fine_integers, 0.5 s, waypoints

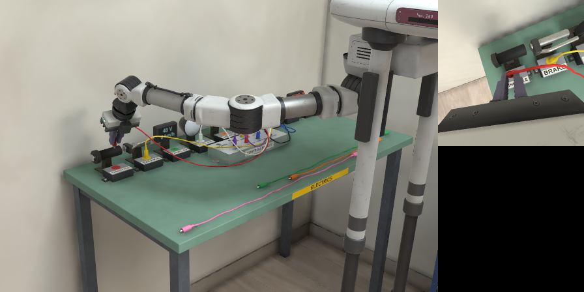R 829 460 130, 52 -5 -85, -13 -99 -2, 12. Base. Camera -554 1283 732, 68 -63 -37, -67 -74 1
82867,46007,12992,30005,-2015,8414,1242,0,0,0

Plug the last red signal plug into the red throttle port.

83277,45744,7766,29901,-1786,8240,0,-2,-2,1
